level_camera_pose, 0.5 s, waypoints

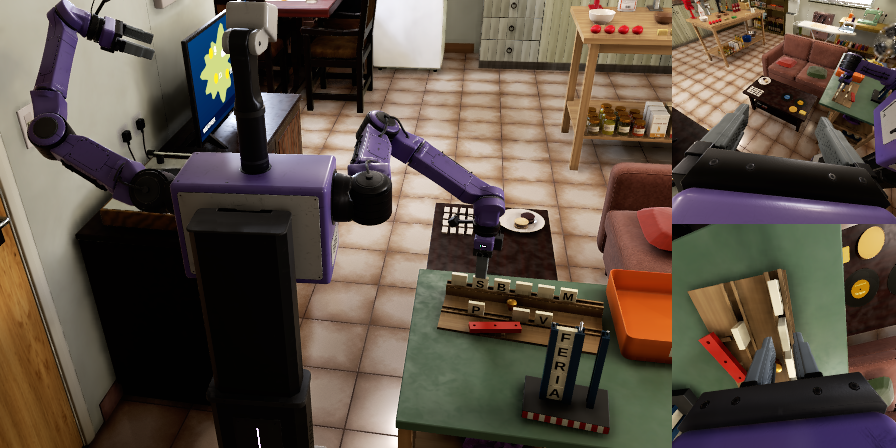R 362 1050 1475, 0 100 0, 29 0 96, 27. L -518 496 1769, 86 43 26, 23 13 -96, 94. Base. Camera 1148, -2 52 86, 100 3 0
R591762619500600500529500596027 L370624692586543526523513404094 B500500500

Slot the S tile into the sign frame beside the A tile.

R591769619500600500529500596027 L371624692
